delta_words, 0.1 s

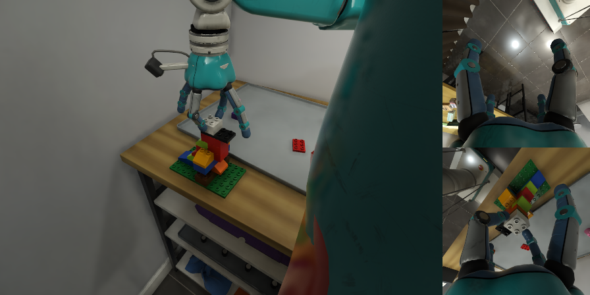R -20 226 352, 0 100 -1, 56 1 83, 35, tips 0 -24 122, 77 0 121, 0 24 123, -77 0 121. L -295 190 -511, 0 100 0, 53 0 85, 126, tips 0 73 123, 73 0 123, 0 -73 123, -73 0 123. Base. Head -58 40. Camera 376, 0 64 77, 100 0 0

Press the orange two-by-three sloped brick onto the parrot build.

R right 2 up 19 away 1 ccw 1 open 9t500496501i514500492m500505500r487500492 L right 0 B500500500
